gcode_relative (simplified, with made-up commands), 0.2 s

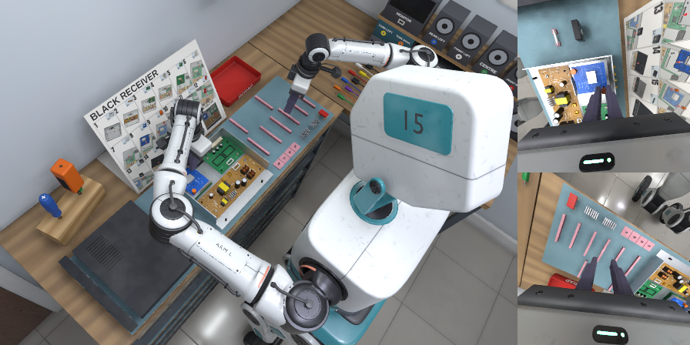R 456 -306 144, 8 4 -100, -39 92 0, 32. L 547 61 84, 0 0 -100, 100 4 0, 12. Base. Camera 108 455 1109, 23 -44 -87, -75 -65 14

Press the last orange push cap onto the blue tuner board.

T2 G91 G1 X0.0 Y-0.2 Z-6.9 A0.0 B0.0 C0.0 S0.0
